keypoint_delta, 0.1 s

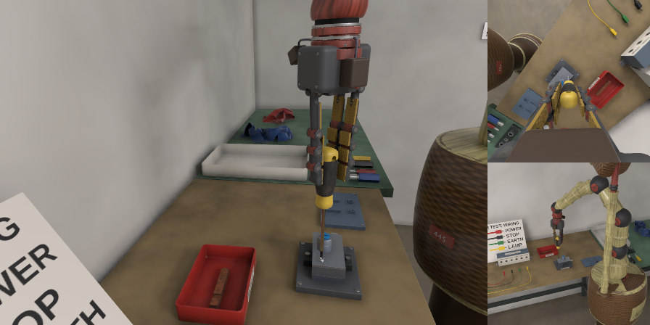R 122 185 439, 0 100 0, -86 0 -51, 31. Camera 412, -2 36 93, 100 4 0

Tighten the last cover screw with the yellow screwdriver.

R500508499473499488527499515
